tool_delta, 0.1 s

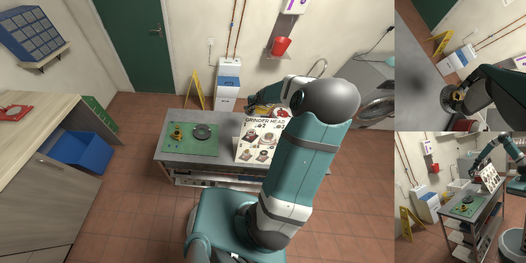R 337 603 586, 22 98 1, -5 0 100, 12, tips 14 28 124, 15 65 125, 6 45 62. Base. Camera 796, 0 82 57, 100 0 0

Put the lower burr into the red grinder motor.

R444499513502501511488t501517495i503483495m500500500 B500500500
